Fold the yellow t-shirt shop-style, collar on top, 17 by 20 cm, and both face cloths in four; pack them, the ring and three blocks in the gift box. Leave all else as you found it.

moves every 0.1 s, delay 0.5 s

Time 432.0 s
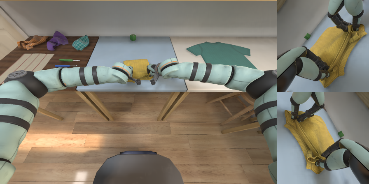C557 R519609350500598520451483585000t515537604i514549604m504541604e595555287 L487609344500599516488516402000t510467605i518459605m504455605e414559290 E500540

L499501501
hold
L499502500500500500500
hold
hold
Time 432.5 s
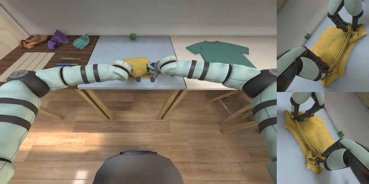C557 R518609353500598520451483585000t515537604i514549604m504541604e593555288 L487609347500599516488516402000t510467605i518459605m504455605e415559290 E500540

R500499499 L500499500
hold
hold
hold
R500498500501500500500 L499498499502500500500
R499496501502500500500 L499496500503500500500
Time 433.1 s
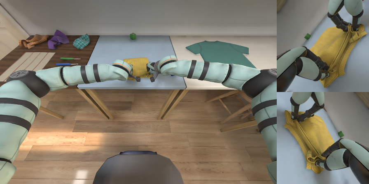C557 R518609353500598520451483585000t515537604i514549604m504541604e593554288 L487609348500599516488516402000t510467605i518459605m504455605e415559290 E500540

R499494502504500500500 L499495501505500500500
R499494503505500501500 L499494502507500500500
R499496505506500501500 L498496504508500500500
R499498506507500500500 L498498505509499500500
R499500504508500500500 L498500504508500500500
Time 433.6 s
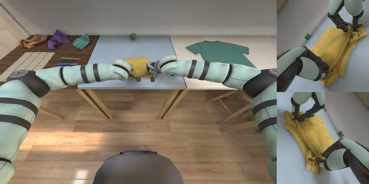C557 R518608353500598520451482585000t515537604i514549604m504541604e593554288 L487608348500598518488518402000t509467604i518459605m504455605e415559290 E500540

R499501502507500500500 L499501502507500500500
R499503500505500500500 L500502500505500500500
R499503499504500500500 L500504499504500500500
R500502498
hold
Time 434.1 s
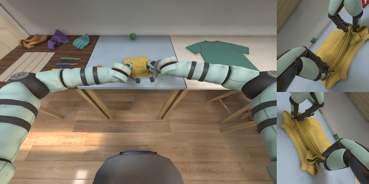C557 R518607356500595531451473583000t515537604i514549604m504541604e594558287 L486607350499595531489531406000t509466604i518459605m503454605e414561289 E500540

hold
hold
hold
hold
R500500500
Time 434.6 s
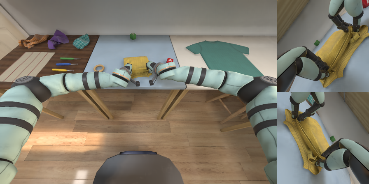C557 R518608356500593538451467581000t515537604i514549604m504541605e594561286 L486608351499593538488537408000t509466604i518459605m503454605e414564288 E500540

hold
R500500499
hold
hold
hold
R500499499
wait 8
R500499497 L500499497
R500499494500501500500 L500499495500501500500
R500499490500502500500 L500499492500502500500
R501499487500503500500 L500499490500503500500
R501499485500503500500 L500499489500503500500
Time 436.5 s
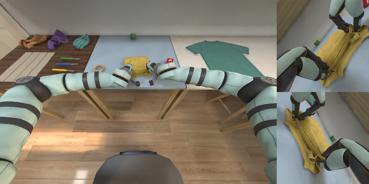C557 R518609357500593538451467581000t515537604i514549604m504541605e594561286 L486609351499593538488537408000t509466604i518459605m503454605e414564288 E500540

R500499484500503500500 L500499488500503500500
R500499484500503500500 L500499487500503500500
R501499485500503500500 L500499487500503500500
R501499485500503500500 L500499488500503500500
R501499484500504500500 L500499488500503500500
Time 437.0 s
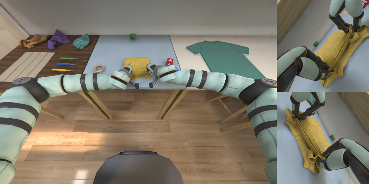C557 R518609351501593538454467582000t515537604i514549604m504541605e596563285 L487609347501593538485537409000t509466604i518459605m503454605e412564287 E500540

R501499484e500501499 L501499487499503500500e496498499
R500499484500503499500 L501499487499503500500e496497499
R500499484499503499500 L500499488500503500500e496499498
R500499484499503500500 L500499488500503500500e496501498
R501499485500503500500 L501499487500502500500e497501498
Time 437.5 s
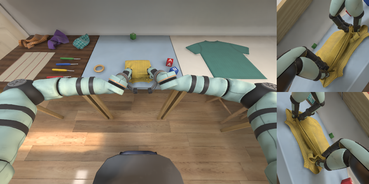C557 R519609343503593538459467585000t515537604i514549604m504541605e597565283 L487609341503593538479538410000t509466604i518459605m503454605e408565285 E500540

R501499485500502500500 L501499486500502500500
R501499484500502500500 L501499486500502499500
R501499484500502500500 L500499487500502500500
R500499485500502500500 L500499488
R500499487 L501499488500501500500
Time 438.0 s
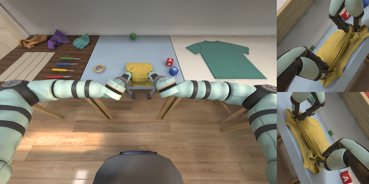C557 R519609335505593537464467587000t515537604i514549604m504541605e598567282 L487609334505593537475537411000t509466604i518459605m503454605e406564284 E500540

R500499490 L501499490
R500499492500501499500 L500499493500501500500
L500499496
R500499498
hold
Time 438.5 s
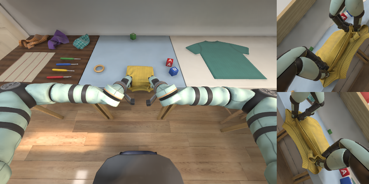C557 R519609328506593537466467588000t515537604i514549604m504541605e599569281 L488609328506593537472537412000t509466604i518459605m503454605e404565283 E500540

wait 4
Rt500518491i502487495m500497497 Lt506479491i498512494m500506497
Rt499501497i503496498m500506500 Lt504496497i499498499m500498499
Rt498489500i503503501m500513502 Lt504507500i500489501m500493500
Rt497487500i502505501m500513501 Lt504510500i500489500m500492500
Rt497487501i502505502m500510501 Lt504510501i500488500m500493500
Rt498494501i501504501m500503500 Lt501506500i500493499m500496500
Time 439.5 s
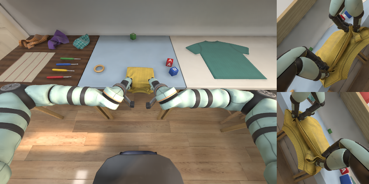C557 R519609325507593537467467588000t515537604i514549604m504541604e599571280 L488609326507593537471537412000t509466604i518459605m503454605e404566282 E500540

Rt499499500i501503500 Lt500501500i500498500m500499500
Rt500501500m500499500
Li500499500
Lt500494499i500502499m500502499
Ri500499500 Lt500490498i500504499m500503499
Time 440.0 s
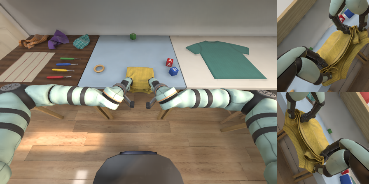C557 R520609325507593537467467588018t513524605i518554606m503555605e599571280 L488609326507593537471537412017t513476604i518446605m503446605e404566282 E500540

hold
hold
Lt500499500
Lt500502500i500499500
Rt500497500i499503500m500503500 Lt500503501
R500497499500500501500t500492500i499509500m500509500 L500497498500500501500t500506501i500496501m500497501
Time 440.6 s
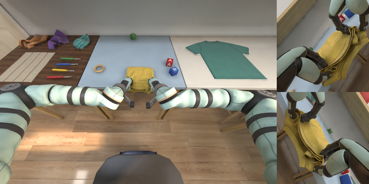C557 R520609325507593537467467588017t512524605i518555605m503554605e599571280 L488609326507593537471537412007t513468603i518449604m503448604e404566282 E500540

R500496499500500502500t500489500i499514500m500511500 L500496498t500513502i500490501m500491501
R500495498500500503500i500510500m500509500 L500494497500500503500t500517501i500487501m500487501
R500494498500499504500i500504500 L500493496500499504500t500515500i500489500m500489500
R500493498501499504500 L501493496501499504500t500509500
R501493497502499504500 L500494496502500503500
R501494496504500502500 L500494495503500502500e502498502
R500495496505500501500 L500495495505500500500e502500501
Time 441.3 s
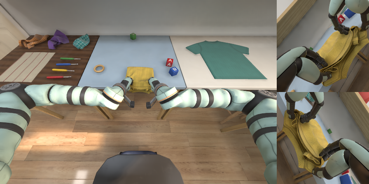C557 R519608325505593537468466589037t512515605i517566605m503564605e600570280 L488608325504593537470537412024t513478604i518441605m503441605e404565283 E500540

R499496496505500500500 L500495496505500500500
R499496496504500500500 L500496496504500500500
R500497496503500500500 L500497497504500500500
R500498497503500500500 L500498497
Re500498501 L500499498501500500500
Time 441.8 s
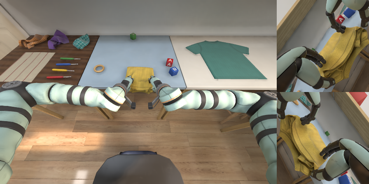C557 R519605324499591542469460586040t512513605i517566605m503566605e602571278 L488605324500591542469540413040t513487604i518434605m503435605e406565284 E500540

hold
R500498499
hold
hold
hold
